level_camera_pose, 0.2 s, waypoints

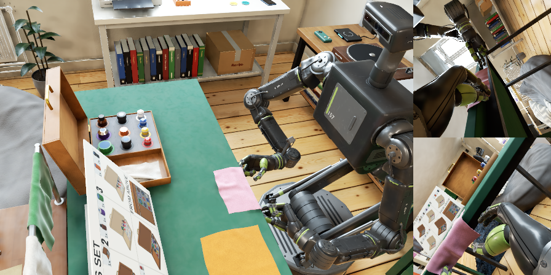R 220 909 769, -47 -8 -88, -88 0 47, 44, tips 15 17 125, 24 76 125, 6 76 125, -10 40 66, -21 40 59. L 238 903 600, -97 9 23, -23 1 -97, 0, tips 14 -42 126, 25 -48 125, 9 -52 127, -10 -42 56, -22 -42 51. Base. Camera 1635, 5 69 72, 100 -8 0
R555727442453492412412500547044t500500500i500500500m500500500r500500500l500500500 L559726400403509523477501403000t500500500i500500500m500500500r500500500l500500500 B500500500

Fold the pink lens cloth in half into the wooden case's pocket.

R551727440453492412412500547044t500499499 Lt502480493i496508497m497511494
